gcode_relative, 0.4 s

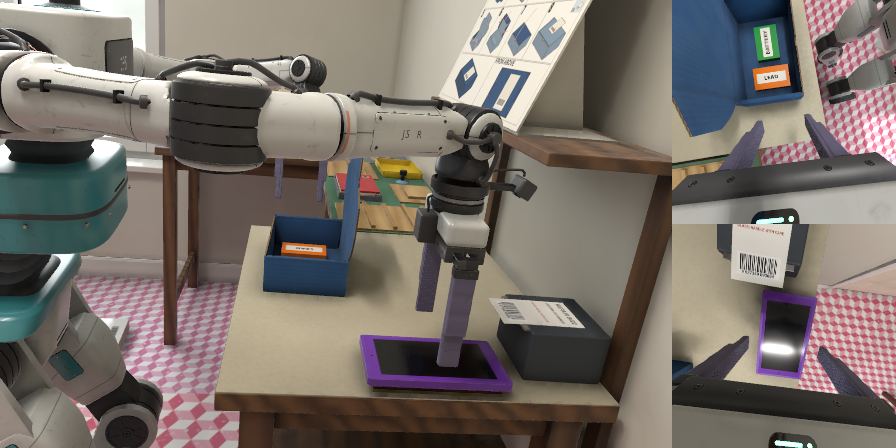R 589 -307 72, 0 0 -100, -11 -99 0, 128. L 457 210 97, -3 -28 -96, -99 12 0, 76. Base. Camera 322 -928 424, 18 93 -32, 98 -16 9

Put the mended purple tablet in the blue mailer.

T1 G91 G1 X4.8 Y0.3 Z-20.8 A-0.1 B0.1 C0.0 S127.7
